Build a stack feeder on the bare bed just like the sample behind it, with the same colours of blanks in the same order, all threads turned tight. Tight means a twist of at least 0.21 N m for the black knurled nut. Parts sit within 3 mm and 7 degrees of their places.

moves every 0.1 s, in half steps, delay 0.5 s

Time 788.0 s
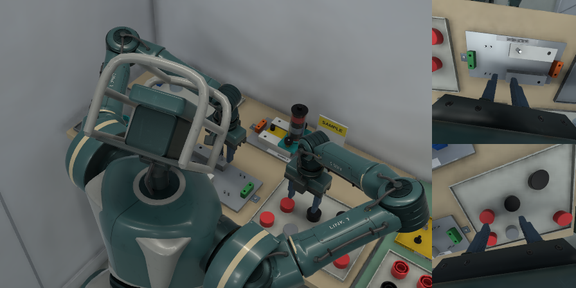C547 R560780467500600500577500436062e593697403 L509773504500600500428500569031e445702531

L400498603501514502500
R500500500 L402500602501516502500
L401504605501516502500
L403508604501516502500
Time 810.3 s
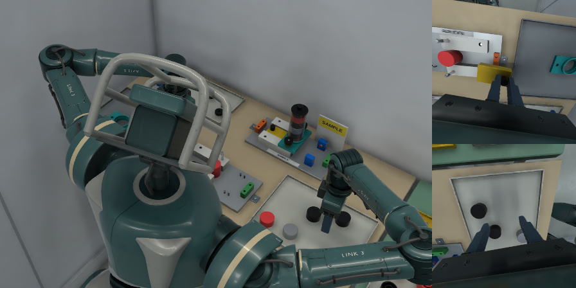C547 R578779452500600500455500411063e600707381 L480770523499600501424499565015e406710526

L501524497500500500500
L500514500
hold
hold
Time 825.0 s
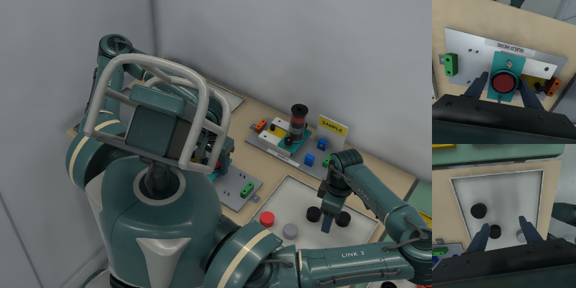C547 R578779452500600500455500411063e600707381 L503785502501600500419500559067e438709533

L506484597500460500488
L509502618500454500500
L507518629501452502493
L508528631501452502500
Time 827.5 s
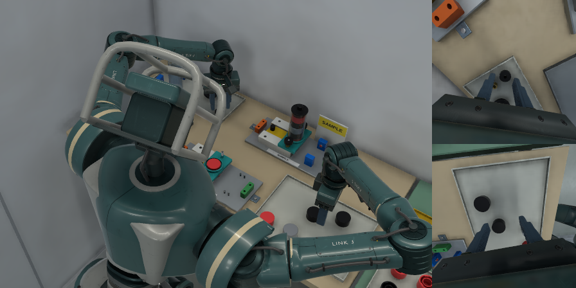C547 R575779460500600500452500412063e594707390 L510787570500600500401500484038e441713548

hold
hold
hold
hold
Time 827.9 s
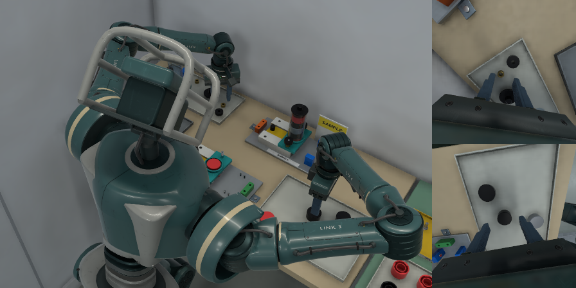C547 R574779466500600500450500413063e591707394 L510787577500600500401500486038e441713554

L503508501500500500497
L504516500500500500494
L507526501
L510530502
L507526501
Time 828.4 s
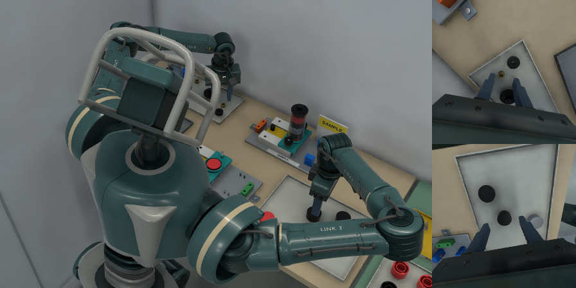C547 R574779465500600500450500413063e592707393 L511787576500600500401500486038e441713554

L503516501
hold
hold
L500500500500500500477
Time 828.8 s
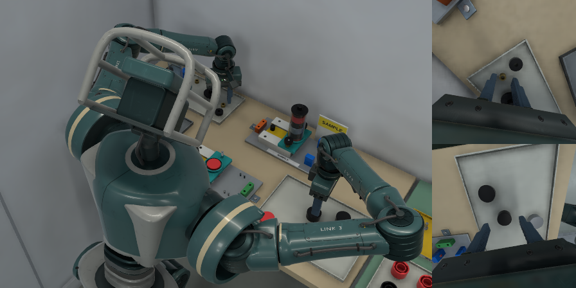C547 R574779465500600500450500413063e592707393 L512790576500600500401500486032e443714554

hold
hold
hold
hold
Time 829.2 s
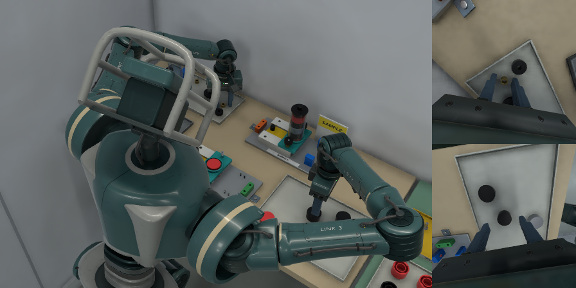C547 R574779465500600500450500413063e592707393 L512793576500600500401500486032e444716554

hold
L500500500500500500494
L500500500500500500504
hold
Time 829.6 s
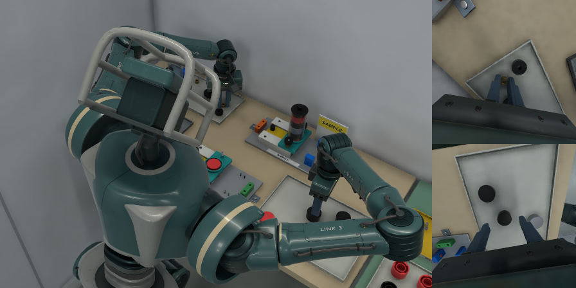C547 R574779465500600500450500413063e592707393 L512793576500600500401500486015e444716554

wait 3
L500488500
L499472494500502500500
L499458471500512500500
L500450445500524500500
L500446413500532500500
L500444386498538501500
L498450372498538501500
L498458368498538501500e499468494
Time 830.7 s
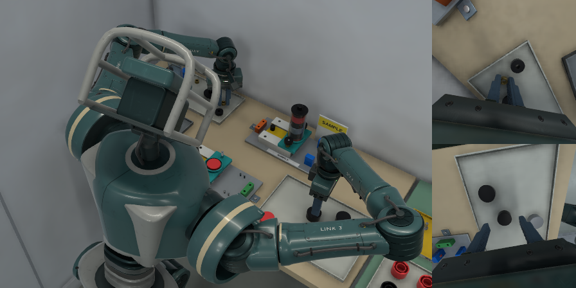C547 R574779465500600500450500413063e592707393 L512790575500600500401500487015e443715554

L497466366498538501500
L499470365498540501500
L499478369498540501500
L498488383498536501500
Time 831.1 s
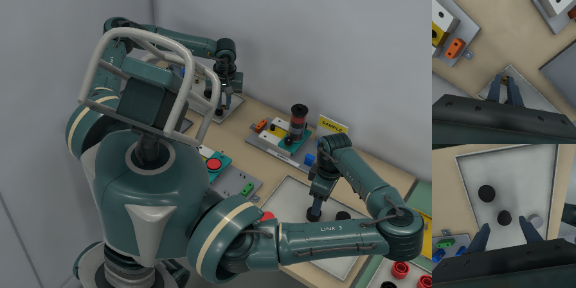C547 R574779465500600500450500413063e592707393 L512779556500600501401500512015e438709553

L498502405498532501500
L499512429498528501500
L500520458498518501500
L500520482
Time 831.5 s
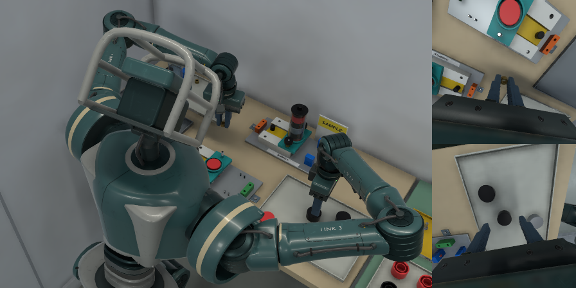C547 R574779465500600500450500413063e592707393 L510772529500600501408500539015e440703552

L500516496e504500500
L500508500
hold
hold
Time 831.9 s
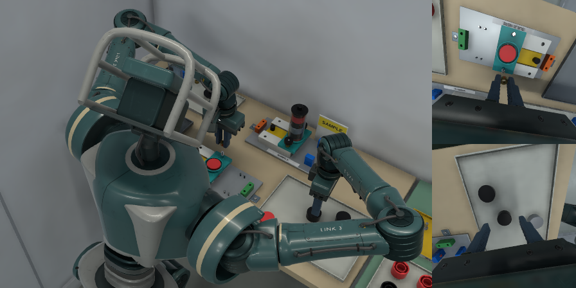C547 R574779465500600500450500413063e592707393 L510772511500600501418499558015e448701551

hold
hold
L500502500
hold
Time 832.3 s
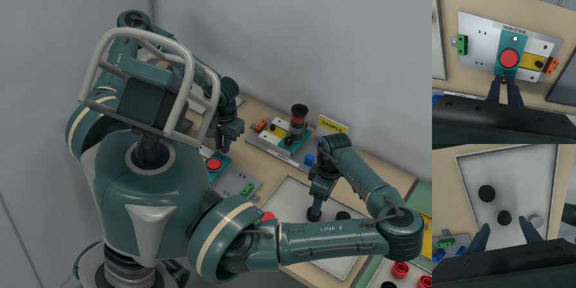C547 R574779465500600500450500413063e592707393 L510775510499600500419499559015e450702550

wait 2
L501500502
L499500503
L497504504499500498500
L497508504
L498510501
L500512500
L502512499
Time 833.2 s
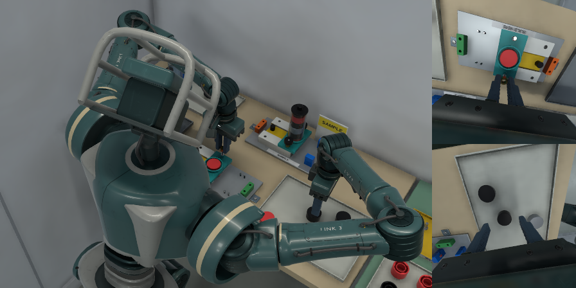C547 R574779465500600500450500413063e592707393 L510775510500600500419499559015e450702550

L500512500
L500512500
L500512500
L500512500
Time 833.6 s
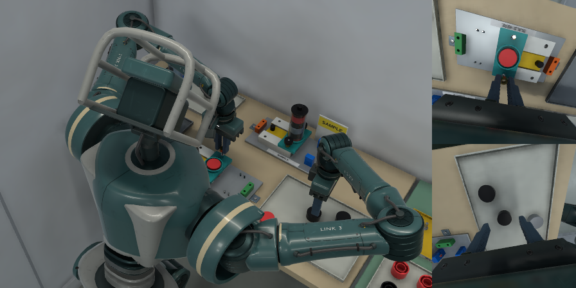C547 R574779465500600500450500413063e592707393 L509777511500600500419500559015e449703551

L500512500
L500512500
L500510500
L500510500
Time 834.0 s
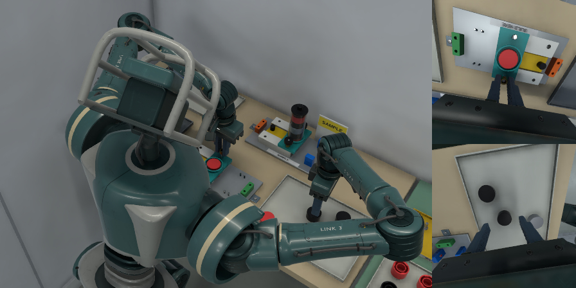C547 R574779465500600500450500413063e592707393 L509779511500600500419500559015e449704551

L500510500
L500508500
hold
hold
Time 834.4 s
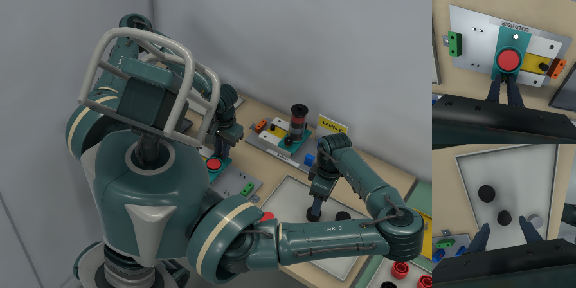C547 R574779465500600500450500413063e592707393 L509782511500600500419500559015e450705551

hold
L500500500500500500510
hold
hold
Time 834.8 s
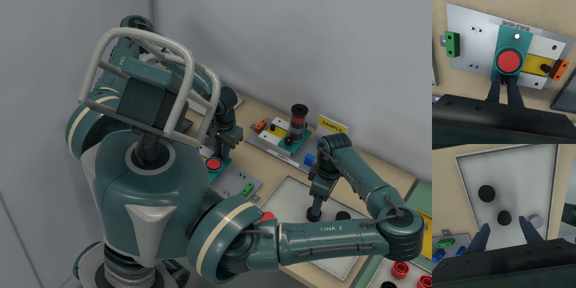C547 R574779465500600500450500413063e592707393 L510784511500600500419500559015e450706551

hold
L500492500
L500480500
L500464500
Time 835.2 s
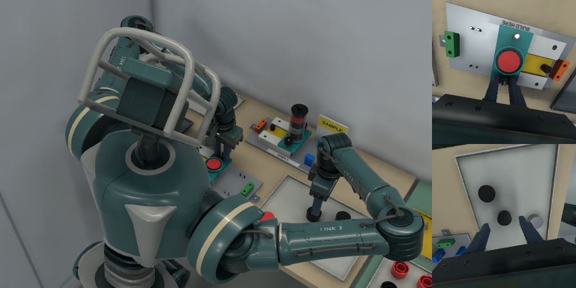C547 R574779465500600500450500413063e592707393 L510784511500600500419500559025e450707551

L499456503500498500500
L491452518500486500503
L475456541498466501500
L461460570498448501504e421484503
L446462595500438500500
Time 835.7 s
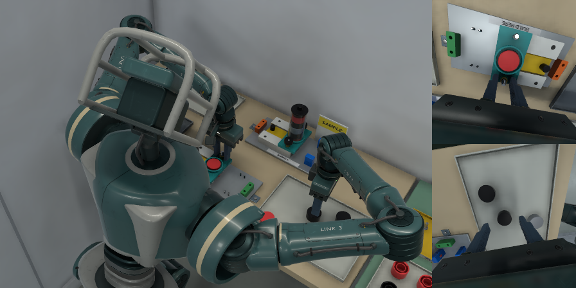C547 R574779465500600500450500413063e592707393 L509782511500600500419500559025e450706551

L438466610501434502504
L434470617501434502500
L433474619501436502504
L432478620501438502500
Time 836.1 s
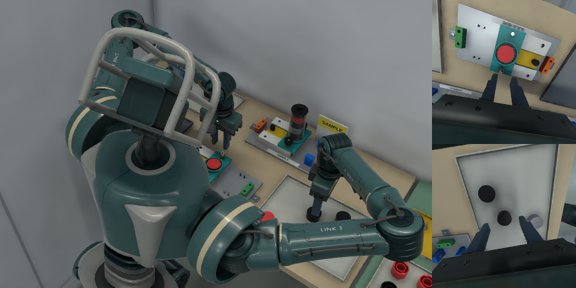C547 R574779465500600500450500413063e592707393 L507773514500600500413500549028e444702551

L432480620501438502503e434512483
L432484620503440501500
L432488620503438501503
L432494620501438502500
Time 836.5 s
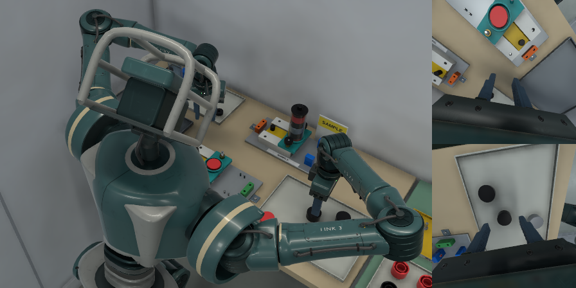C547 R574779465500600500450500413063e592707393 L496765536500600499400500506036e422703551

L430498621501436502500
L431502623504434503500
L435512614504434503500e508496503
L442522604501436502500e516496506
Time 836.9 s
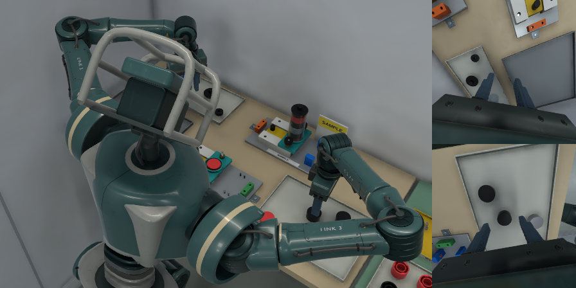C547 R574779465500600500450500413063e592707393 L482761560501600499407500462043e408706548

L454534583503446501503
L469552555503460501500
L483562533503474501500
L495566513
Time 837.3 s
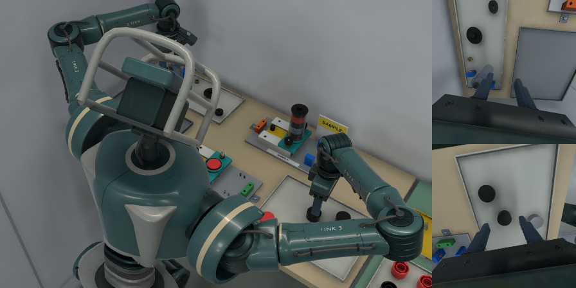C547 R574779465500600500450500413063e592707393 L468760585501600499434500425046e404709547

L500558504
L502542499
L500524500
hold
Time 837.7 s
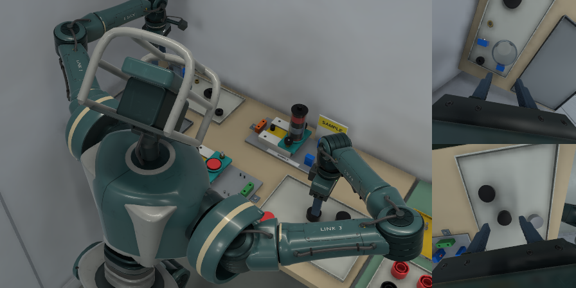C547 R574779465500600500450500413063e592707393 L459767603501600499468499405049e407710548

hold
L500500500
hold
hold
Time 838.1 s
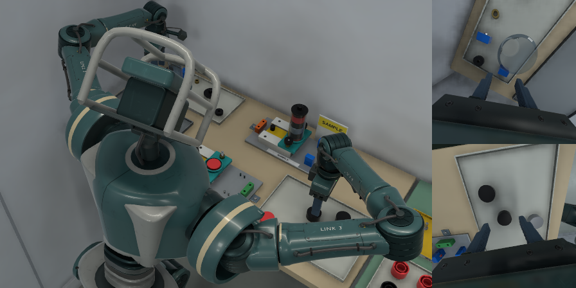C547 R574779465500600500450500413063e592707393 L458779604500600500473500404049e408713549

L500508500500508500497
L503516501500516500493
L503526501499528503500
L504528503499536503500
L501526502500526500500
L500516500501510497476
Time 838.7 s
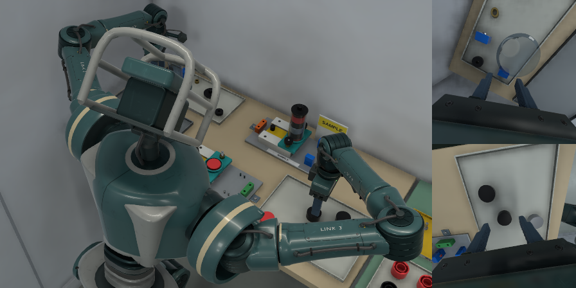C547 R574779465500600500450500413063e592707393 L458780604500600500472500404049e408714549

L499508498
L500502500
hold
hold
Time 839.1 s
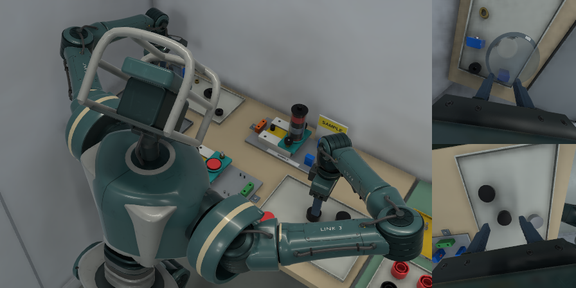C547 R574779465500600500450500413063e592707393 L458785605499600500455499410042e410715550

L500500500500500500492
hold
hold
L500488500
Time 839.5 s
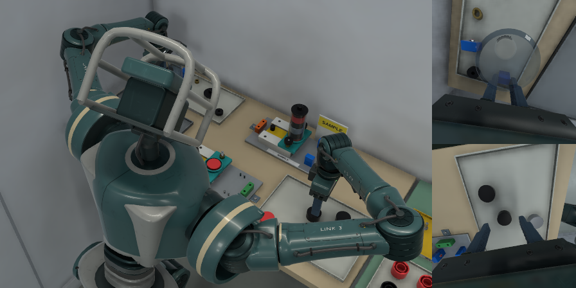C547 R574779465500600500450500413063e592707393 L458787605500600500451500413025e409716550

L500470500
L501440502
L500416500
L503396496e498466496
L507392488499504503500
L520402464498520501500
L531424436498536501500
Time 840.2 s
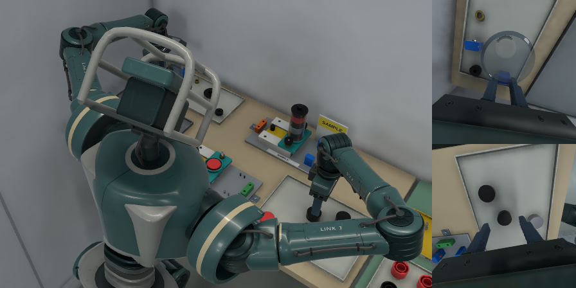C547 R574779465500600500450500413063e592707393 L458783605500600500451500413025e409715550

L543444410498544501500
L552462392498548501500
L556482382497548499500
L557494379497546499500e496490495
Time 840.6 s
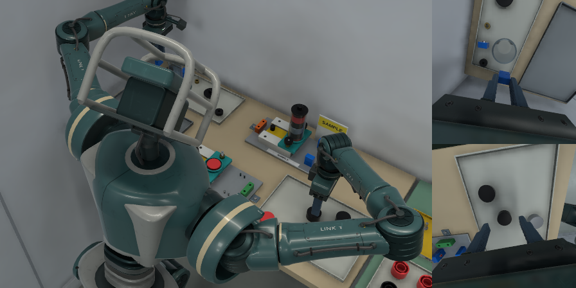C547 R574779465500600500450500413063e592707393 L460759601500600500446500416025e407708548

L557504379497544499500
L558510378497544499500
L558516378497542499500
L558520378497542499500
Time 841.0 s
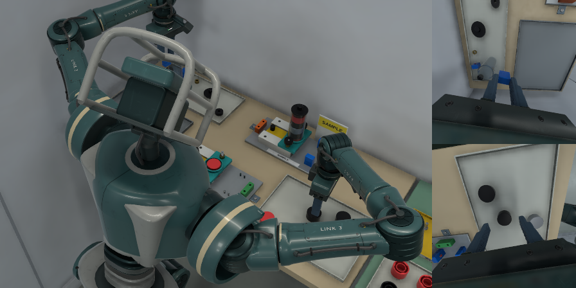C547 R574779465500600500450500413063e592707393 L468751583499600501424500435025e404707547

L558524376497542499500e553476512
L556528377497542499500e563472511
L557530379497542499500
L558534378497544499500
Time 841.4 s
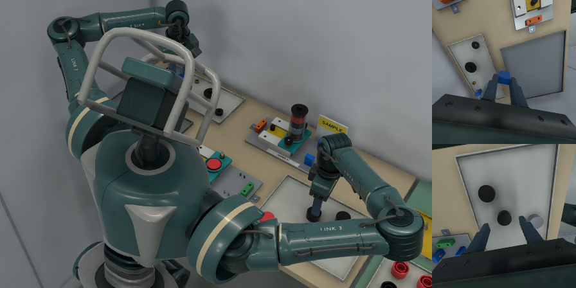C547 R574779465500600500450500413063e592707393 L479751558500600500408500461025e405705546

L557536379497542499500
L554538378497542499500e615480499
L554542378497544499500
L556546382497546499500
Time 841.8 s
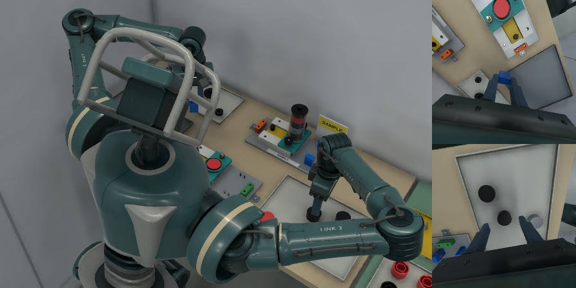C547 R574779465500600500450500413063e592707393 L492757531499600501400499494025e420699549

L551550391497544499500
L545550400497542499500
L534548423496538497500
L526544443497530499500
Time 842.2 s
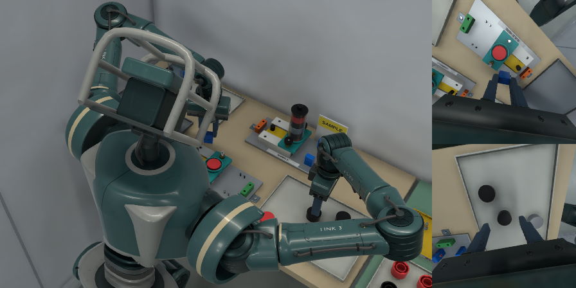C547 R574778465500600500450500413063e592707393 L501763509499600501402499520025e436696550

L514536469497518499500
L505526487e517508494
L501514497
L500506500
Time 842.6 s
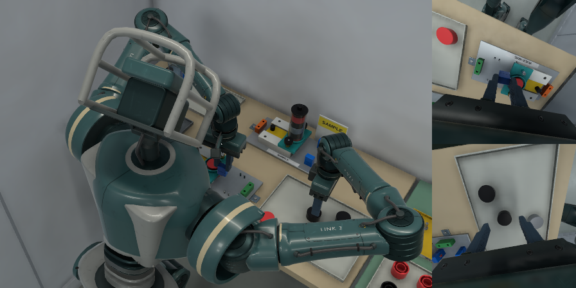C547 R574779465500600500450500413063e592707393 L510773488499600501413499549025e463697545

hold
L500502500
hold
hold
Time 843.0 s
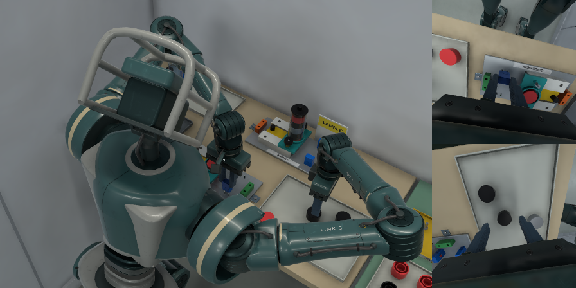C547 R574779465500600500450500413063e592707393 L513780483499600499419500559025e472701542

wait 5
L500500500502500499500
L498502501504500498500
L496504502
L498508501
L499510503
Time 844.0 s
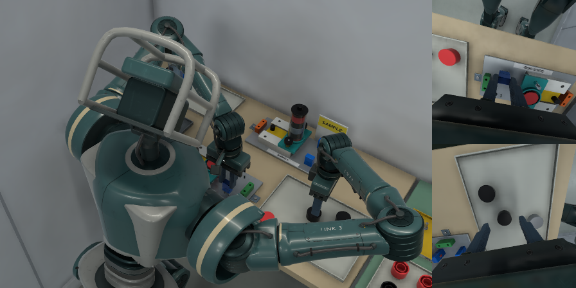C547 R574779465500600500450500413063e592707393 L513780483499600499419500559025e472701542

L500512500
L500512500
L500512500
L500510500
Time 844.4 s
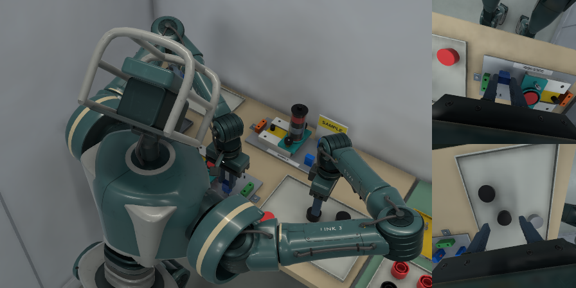C547 R574779465500600500450500413063e592707393 L512781483500600501419500559025e473700541

L500510500
L500508500
hold
hold
